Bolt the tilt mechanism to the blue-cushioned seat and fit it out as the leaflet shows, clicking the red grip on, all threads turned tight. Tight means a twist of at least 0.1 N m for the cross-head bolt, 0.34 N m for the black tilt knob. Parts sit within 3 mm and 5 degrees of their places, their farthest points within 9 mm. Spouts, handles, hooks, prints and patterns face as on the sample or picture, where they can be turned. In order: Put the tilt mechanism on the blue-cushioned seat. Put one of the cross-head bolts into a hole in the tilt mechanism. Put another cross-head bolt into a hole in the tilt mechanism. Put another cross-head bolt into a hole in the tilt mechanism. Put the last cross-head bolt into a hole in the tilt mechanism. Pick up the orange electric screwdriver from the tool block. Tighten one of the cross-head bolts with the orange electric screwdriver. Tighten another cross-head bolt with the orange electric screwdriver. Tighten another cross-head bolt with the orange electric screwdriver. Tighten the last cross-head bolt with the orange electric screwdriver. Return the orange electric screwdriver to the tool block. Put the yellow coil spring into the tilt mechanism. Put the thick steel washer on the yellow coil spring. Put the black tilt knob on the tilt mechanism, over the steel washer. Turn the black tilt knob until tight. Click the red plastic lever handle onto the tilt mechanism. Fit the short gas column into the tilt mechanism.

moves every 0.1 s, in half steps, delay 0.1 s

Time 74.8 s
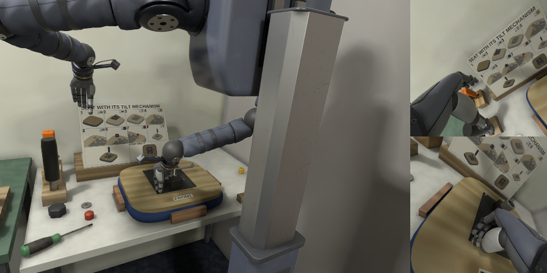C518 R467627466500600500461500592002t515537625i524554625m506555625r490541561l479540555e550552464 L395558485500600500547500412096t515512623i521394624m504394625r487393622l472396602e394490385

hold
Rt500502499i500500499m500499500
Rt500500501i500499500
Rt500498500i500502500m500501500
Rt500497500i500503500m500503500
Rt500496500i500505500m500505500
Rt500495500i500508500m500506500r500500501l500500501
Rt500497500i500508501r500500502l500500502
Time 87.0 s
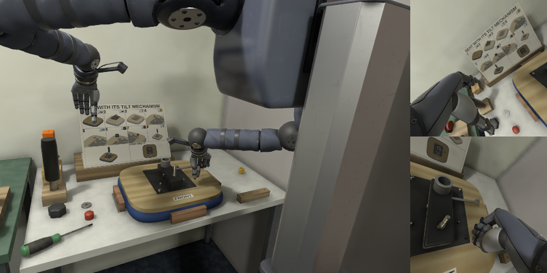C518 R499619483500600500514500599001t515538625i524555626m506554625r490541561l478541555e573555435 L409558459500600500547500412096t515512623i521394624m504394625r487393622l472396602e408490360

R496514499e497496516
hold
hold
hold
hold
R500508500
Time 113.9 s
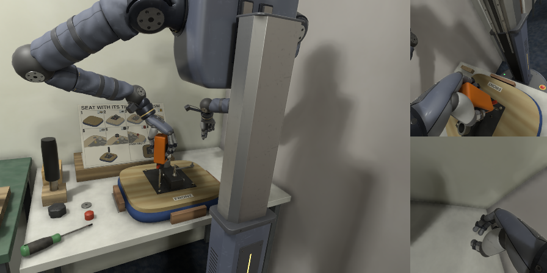C518 R508609582500600500513500599016t515531624i524563625m506562625r490540566l479540559e571544512 L467589466498600497400498505035t507480624i521431626m506428626r489428621l472432609e391515419

Lt510458483
L500494500
L500484500t509458483
L503470503i499522492
L513456506
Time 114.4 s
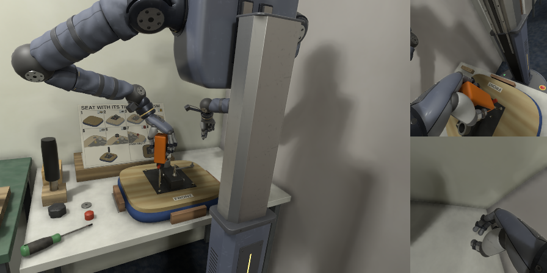C518 R508609582500600500513500599016t515531624i524563625m506562625r490540566l479540559e571544512 L467588466498600497400498505036t513479624i521429626m506428625r489430621l472432609e391515419

L528450513500502500500
L543458523500504500500
L561472533500506500500e522520570
L578486541500508500500e537530587
L584494543500508500500e548536589
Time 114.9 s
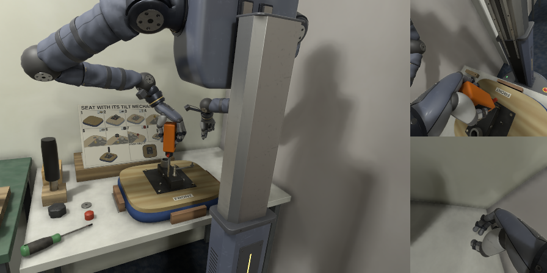C518 R508609582500600500513500599016t515531624i524563625m506562625r490540566l479540559e571544512 L476578471498600498400498507036t515479624i521429625m505428625r489431621l472432609e393516428

L582498542502506501500t506458483i499523493m499513496r500505499e553534583
L570506535502506501500
L555516527500506500500
L536528516
L518536507
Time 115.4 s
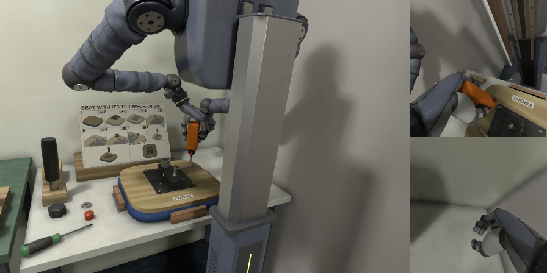C518 R508609582500600500513500599016t515531624i524563625m506562625r490540566l479540559e571545512 L496579481497600497401497514036t517479624i520428626m504429625r488432621l472432609e407525449

L506532502
L502520501
L501510498t502458483i501525492r500505499
hold
hold
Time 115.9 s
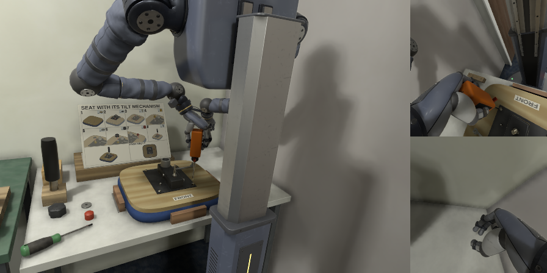C518 R508609582500600500513500599016t515531624i524563625m506562625r490540566l479540559e571545512 L499587482497600497401497514035t517479624i520428626m504429625r488432621l472432609e410528449

hold
L496502502501500496500
L493508505502500491500
L495510503501500493500
L497508500t501458483
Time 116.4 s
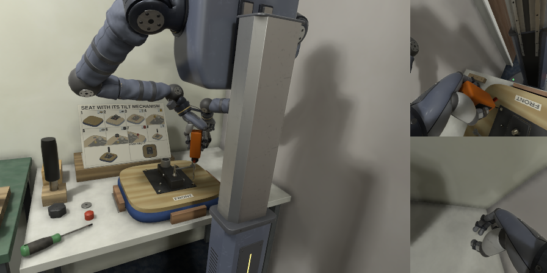C518 R508609582500600500513500599016t515531624i524563625m506562625r490540566l479540559e571545512 L498588483500600498401500514036t517479624i521428626m504429625r488432621l472432609e410529448

L500504500
hold
hold
hold
hold
L500502500
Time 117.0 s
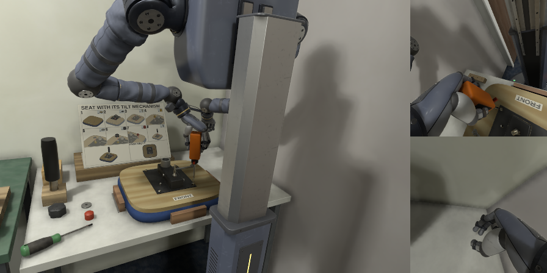C518 R508609582500600500513500599016t515531624i524563625m506562625r490540566l479540559e571545512 L498589483501600498401502514036t516479624i521428626m504429625r488432621l472432609e410529447

L500506500
L501506498
L500508497
hold
L498510499
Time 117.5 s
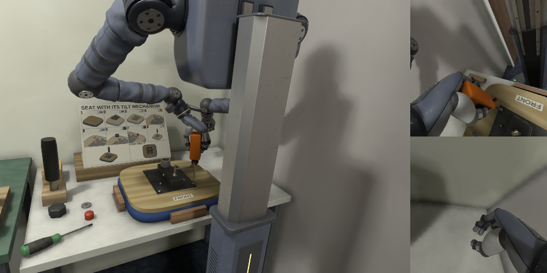C518 R508609582500600500513500599016t515531624i524563625m506562625r490540566l479540559e571544512 L498590483501600498401502514036t516479624i521428626m504429625r488432621l472432609e410529447

hold
hold
L498510499
hold
hold
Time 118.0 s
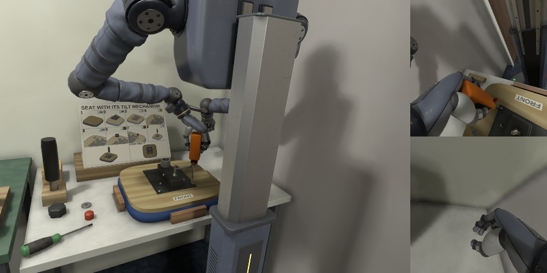C518 R508609582500600500513500599016t515531624i524563625m506562625r490540566l479540559e571545512 L498590483501600498401501514035t516479624i521428626m504429625r488432621l472432609e410529447

hold
hold
L496510499498500499500
hold
L498510499
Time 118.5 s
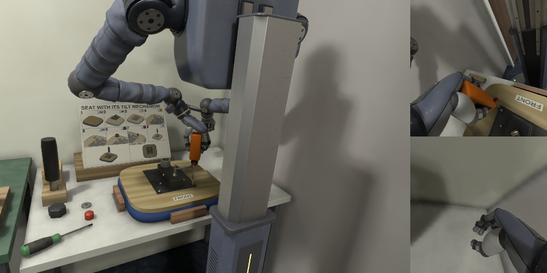C518 R508609582500600500513500599016t515531624i524563625m506562625r490540566l479540559e571545512 L498591483502600498401502514035t516479624i521428626m504429626r488432621l472432609e410530447

hold
hold
hold
L497510497
L496512499
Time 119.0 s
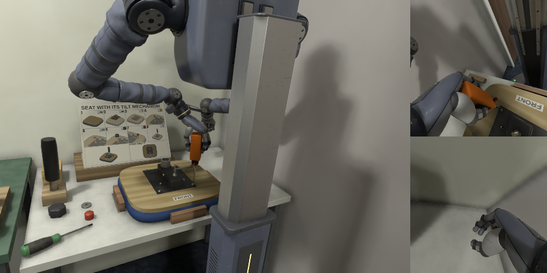C518 R508609582500600500513500599016t515531624i524563625m506562625r490540566l479540559e571545512 L499591483502600498401502514035t516479624i521428626m504428626r488432621l472432609e410530447

hold
hold
L501508498
hold
L497510497
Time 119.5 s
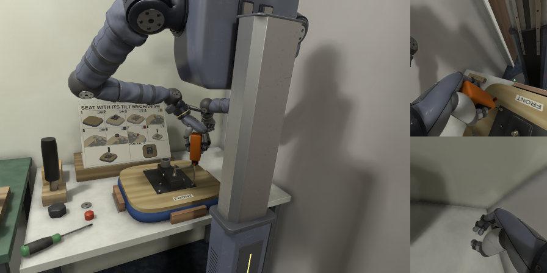C518 R508609582500600500513500599016t515531624i524563625m506562625r490540566l479540559e571545512 L499591483502600498401502514035t516479624i521428626m504428626r488432621l472432609e410530447

hold
hold
L500510500
hold
hold
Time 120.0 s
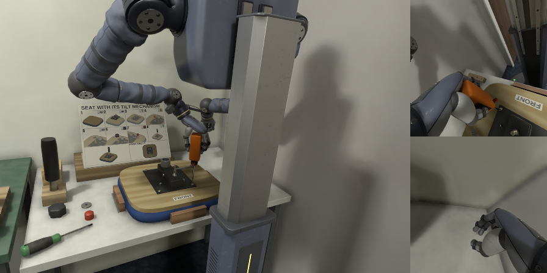C518 R508609582500600500513500599016t515531624i524563625m506562625r490540566l479540559e571545512 L498591483501600498401502514035t516479624i521428626m504428626r488432621l472432609e410530447

L497510497
L497512497
Lt501459483
hold
hold
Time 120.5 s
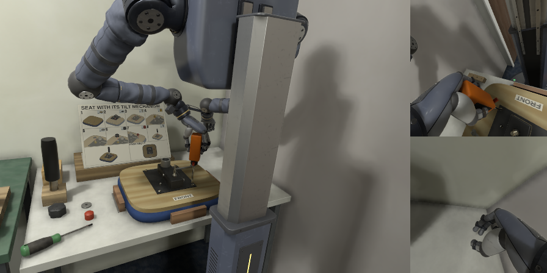C518 R508609581500600500513500599016t515531624i524563625m506562625r490540566l479540559e571545512 L498591483501600498401502514035t515479624i521428626m504428626r488432621l472432609e410530447

hold
hold
hold
hold
L498508499
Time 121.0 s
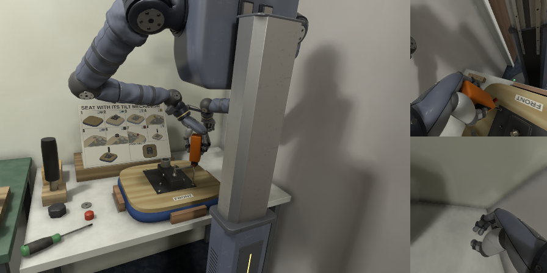C518 R508609582500600500513500599016t515531624i524563625m506562625r490540566l479540559e571545512 L498592483501600498401502514035t515479624i521428626m504428626r488431622l472432609e410530447

hold
L498510499
hold
hold
L497510497
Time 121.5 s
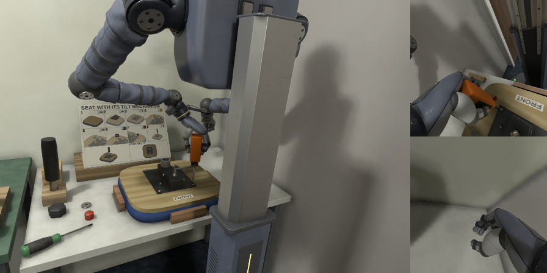C518 R508609582500600500513500599016t515531624i524563625m506562625r490540566l479540559e571544512 L498592483502600498401502513035t520478624i521427626m504430625r488434621l472432609e410530446

Lt494460484i500527491
Lt490460484i500528491r500501500
L497512495t488460484m501510496
Lt487460483
hold
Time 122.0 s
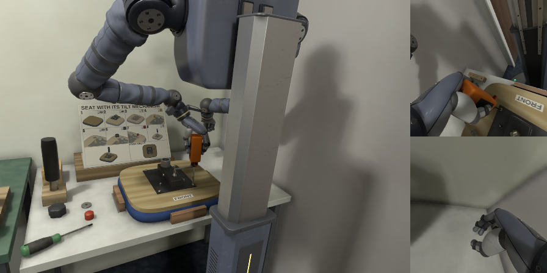C518 R508609582500600500513500599016t515531624i524563625m506562625r490540566l479540559e571545512 L498592483502600498401502513034t525478623i518427625m504431625r488436620l472432609e410530446

Lt486460483
L498510499
Lt485460483m502510496r501501500
hold
L498504499500500500500
L498498499500492500500
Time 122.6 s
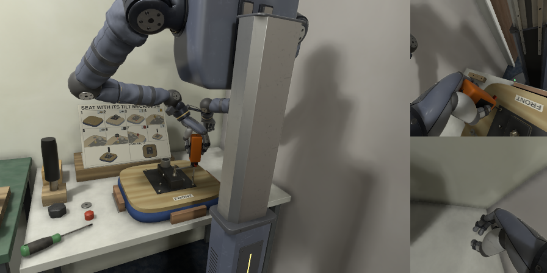C518 R508609581500600500513500599016t515531624i524563625m506562625r490540566l479540559e571545512 L498592483501600498401502512034t523478624i518427625m504431625r488436621l472432609e410530446

L500494500501482498500
L502490501501476498500
L502490501501472498500
L503490503501468498500
L504490501501470498500t492460483i502526491r501507498
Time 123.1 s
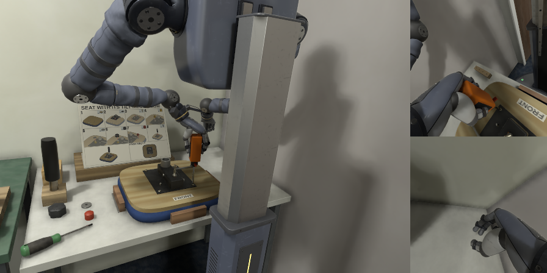C518 R508609582500600500513500599016t515531624i524563625m506562625r490540566l479540559e571545512 L498592483502600498401502488035t515478624i519428626m505428625r488431622l472432609e409532440

L504490501500474500500
L504490501500478500500t497460484i500524492
L502488501503480500500t499459484i499522493
L502488501503480500500
L501490498500482500500t505459485i499520494r500509497
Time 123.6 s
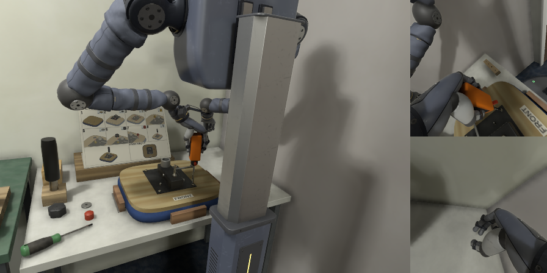C518 R508609582500600500513500599016t515531624i524563625m506562625r490540566l479540559e571545512 L499591483503600499407503464035t504479623i522431625m506428625r489428622l472432609e409535433

L500498497499486502500t509459485i498519494
L500496500500492500500t511459485
L500496500500496500500
Lt511459484m499514495r500508498
hold
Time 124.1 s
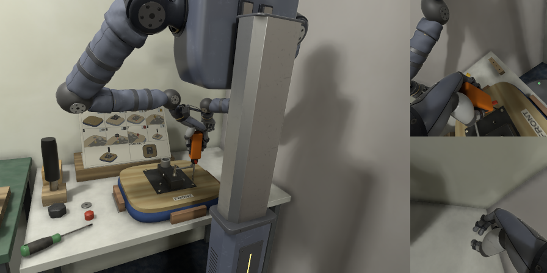C518 R508609582500600500513500599016t515531624i524563625m506562625r490540566l479540559e571545512 L499590483503600499411502455035t506479623i522431625m506428625r488428622l472432609e410537429

Lt511458484i498520493
L500498500
L497490503t511458484
L495480509500498500500
L488464524500492500500
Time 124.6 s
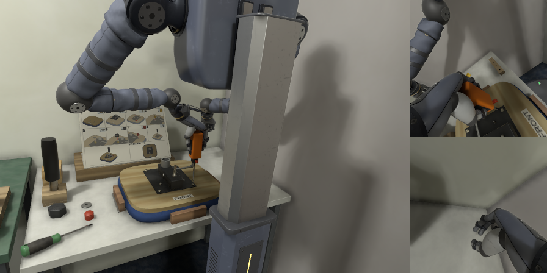C518 R508609582500600500513500599016t515531624i524563625m506562625r490540566l479540559e571545512 L499589484503600499411502455036t512479624i521429625m505428625r488430621l472432609e410537429

L480454540500486500500t507458483i499523492
L469462560500482500500
L462474575500478500500
L458486582500474500500
L456494585502474501500
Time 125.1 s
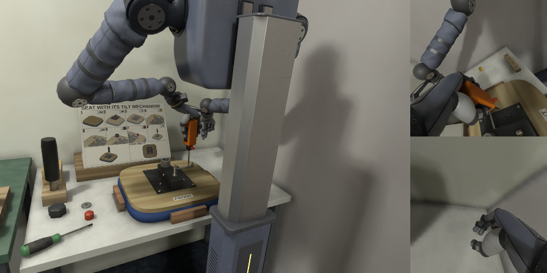C518 R508609582500600500513500599016t515531624i524563625m506562625r490540566l479540559e571545512 L491580499503600499419502441036t516479624i521428625m505429625r488432621l472432609e408534434

L457498584502474501500
L459498581500474500500
L465504567500478500500
L474512551502484501500
L483522530502490501500
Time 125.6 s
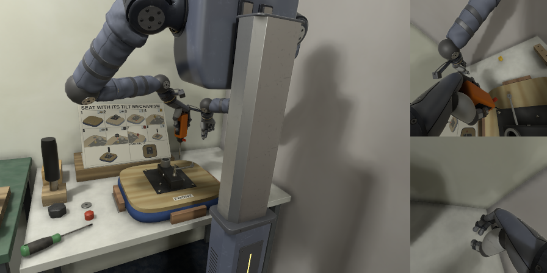C518 R508609582500600500513500599016t515531624i524563625m506562625r490540566l479540559e571545512 L480581520503600500435502424036t516479624i521428625m505429625r488432621l472432609e410533441

L493528515
L497524503
L498514499
L500506500
L500502500500498500500
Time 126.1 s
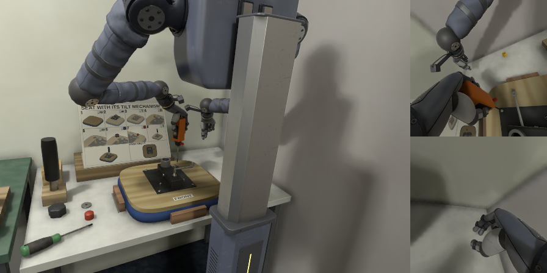C518 R508609582500600500513500599016t515531624i524563625m506562625r490540566l479540559e571545512 L478587523503600500437502422036t516479624i521428625m505429625r488432621l472432609e413535442

hold
hold
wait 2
L498502499497500500500
L496506499494500501500
L494508501
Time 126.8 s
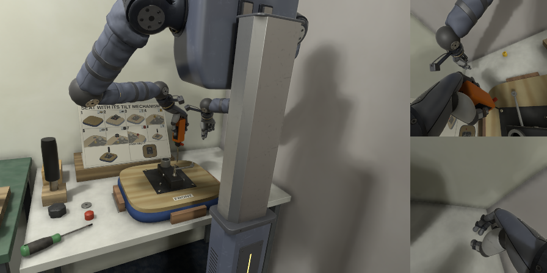C518 R508609582500600500513500599016t515531624i524563625m506562625r490540566l479540559e571545512 L478588523503600499438501422036t516479624i521428625m505429625r488432621l472432609e413535442

L497506500
L501504498
L501500498
hold
Lt503458483i500525492m499513496
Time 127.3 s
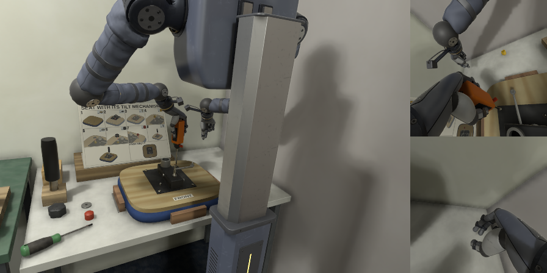C518 R508609582500600500513500599016t515531624i524563625m506562625r490540566l479540559e571545512 L477589523502600498438500422036t516479624i521428625m505429625r488432621l472432609e413535442

hold
L500502500
L501506498
L501508498
L501506498
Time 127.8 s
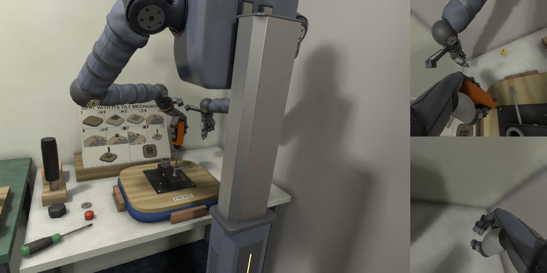C518 R508609582500600500513500599016t515531624i524563625m506562625r490540566l479540559e571545512 L477591523503600498438500422036t516479624i522428625m504429625r488432621l472432609e413535442

L500508500
L500510500
L498510499
L498512499
hold
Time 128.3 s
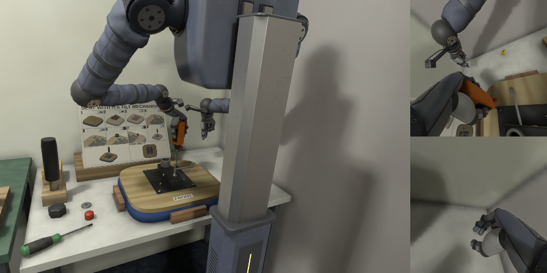C518 R508609581500600500513500599016t515531624i524563625m506562625r490540566l479540559e571544512 L478591523503600498438500422036t516479624i522428625m504429625r488432621l472432609e414535442

L497512497
hold
hold
L500512497
hold
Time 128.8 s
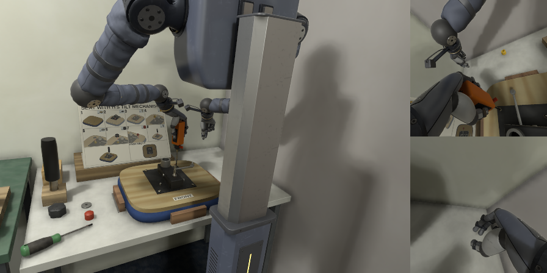C518 R508609581500600500513500599016t515531624i524563625m506562625r490540566l479540559e571545512 L478591523503600498438500422036t516479624i522428625m504429625r488432621l472432609e414535442

L497512497
L497512497
hold
L498512499
hold
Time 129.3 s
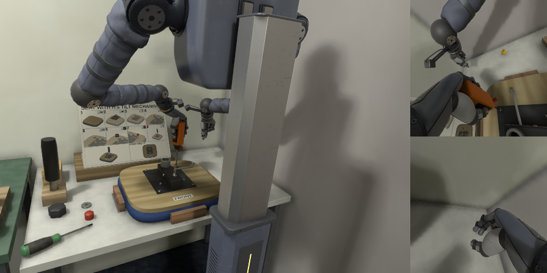C518 R508609581500600500513500599016t515531624i524563625m506562625r490540566l479540559e571545512 L478591523503600498438500422036t516479624i522428625m504429625r488432621l472432609e414536442

hold
hold
hold
hold
hold
